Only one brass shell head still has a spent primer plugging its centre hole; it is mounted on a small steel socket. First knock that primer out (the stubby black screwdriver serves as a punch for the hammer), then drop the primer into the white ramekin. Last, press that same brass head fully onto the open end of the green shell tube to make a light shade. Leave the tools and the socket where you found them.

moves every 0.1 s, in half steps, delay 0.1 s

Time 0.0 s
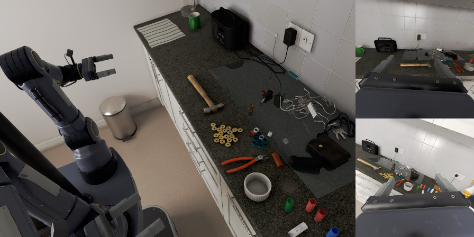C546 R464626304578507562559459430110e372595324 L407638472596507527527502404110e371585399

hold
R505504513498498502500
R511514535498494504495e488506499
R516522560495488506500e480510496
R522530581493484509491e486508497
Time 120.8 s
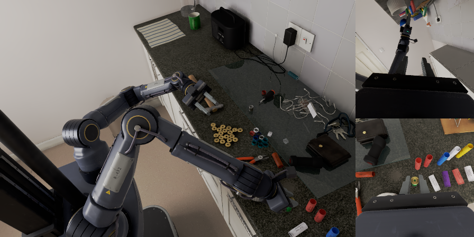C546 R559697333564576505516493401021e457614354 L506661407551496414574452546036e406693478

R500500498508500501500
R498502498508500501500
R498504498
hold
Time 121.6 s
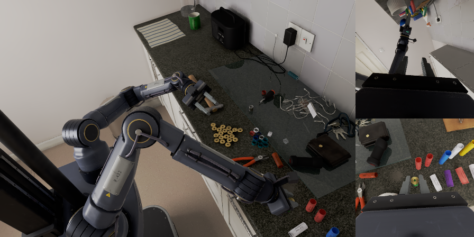C546 R559698333564576511516500401021e459612350 L506661407551495414574452546036e406693478

R500498498
hold
hold
hold
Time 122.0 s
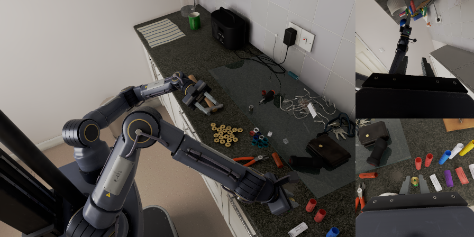C546 R559698333564576510516500401021e459613351 L506661407551496414574452546036e406693478

hold
R498500498
R498502498500500502500
R498502498499500506500
R498502500497500508500
R498504500497500508500
R498504498499500510500
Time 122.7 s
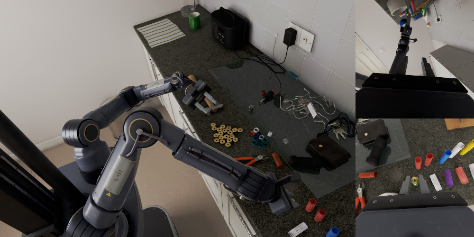C546 R559698333561579510516500401021e459614352 L506661407551496414574452546036e406693478

R498504498499500510500
R500504498499500510500
R498504498499500510500
R498504498499500512500
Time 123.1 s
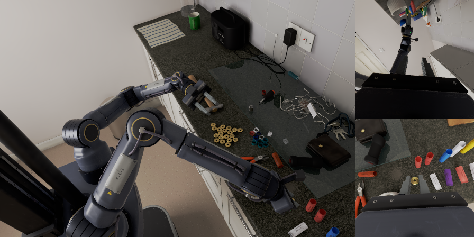C546 R560698333556582509516500401021e460616353 L506661407551495414574452546036e406693478

R498504498497500510500
R498506498497500508500
R498506498500500500500
R498506498503500494500
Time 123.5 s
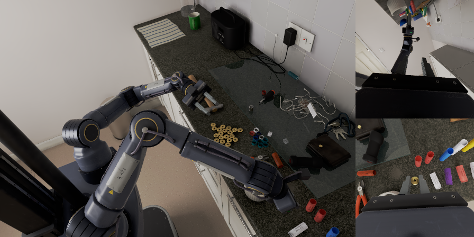C546 R560698333551586508516499401021e462619355 L506661407551495414574452546036e406693478

R498506498503500492500
R498506500501500492500
R496508500501500492500
R496508500501500494500
